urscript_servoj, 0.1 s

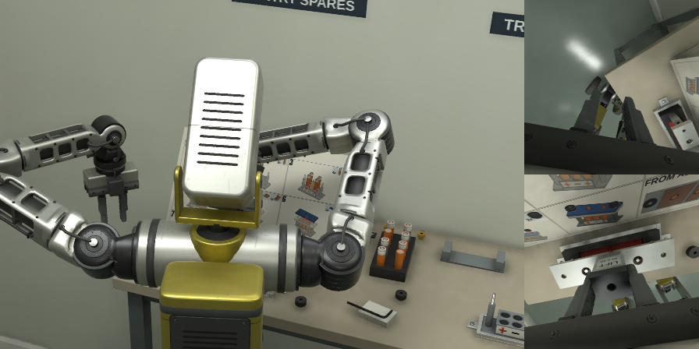R joints 121 17 -106 112 -64 75 105, 335 -13 119, 1 0 -100, -31 -95 0, 42. L joints 132 65 -115 124 -68 93 -98, 340 260 151, 0 0 -100, 46 -89 0, 32. Torso joints 357. Base. Camera -1213 -106 1078, 89 2 -46, 4 -100 3
servoj([2.1099, 0.2994, -1.8450, 1.9523, -1.1231, 1.3058, 1.8313]) # right
rq_move(158) # right
servoj([2.3077, 1.1374, -2.0060, 2.1563, -1.1915, 1.6175, -1.7044]) # left
rq_move(181) # left
set_torso([0.357])
set_base([0.000, 0.000, 0.0000])

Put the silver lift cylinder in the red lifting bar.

servoj([2.0910, 0.2942, -1.8630, 1.9631, -1.1501, 1.2828, 1.8430]) # right
rq_move(252) # right
servoj([2.3079, 1.1377, -2.0060, 2.1572, -1.1917, 1.6174, -1.7038]) # left
set_base([0.000, 0.000, 0.0002])
